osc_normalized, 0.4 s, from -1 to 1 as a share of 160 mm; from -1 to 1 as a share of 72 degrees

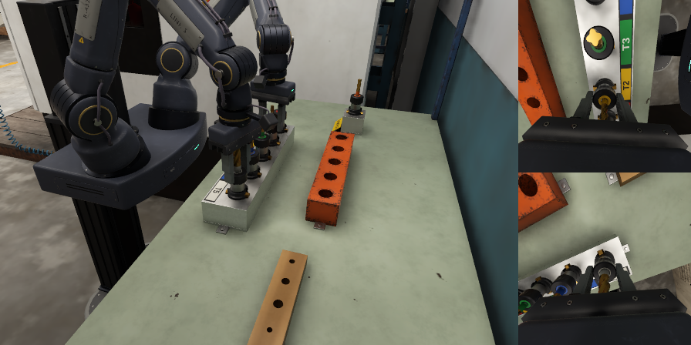R 403 -175 968, 0 0 -100, -32 -95 0, 41. L 401 89 968, 0 0 -100, -99 17 0, 41. Base. Camera 648 -771 1369, -26 81 -53, 95 32 1

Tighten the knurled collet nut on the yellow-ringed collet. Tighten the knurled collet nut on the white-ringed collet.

[-0.003, 0.000, -0.002, -0.001, -0.008, -0.682, 0.98, -0.002, 0.005, -0.001, -0.007, -0.002, -0.681, 0.43, 0.000, 0.000, 0.000]
